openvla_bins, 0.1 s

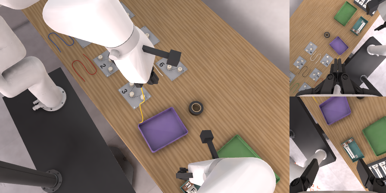R 152 213 688, -16 25 95, 98 -2 17, 89. L 14 -51 639, 39 44 81, -24 90 -37, 1. Camera 1808, 2 -38 -92

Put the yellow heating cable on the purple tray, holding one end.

128 128 128 128 128 128 255 133 135 125 128 128 128 1
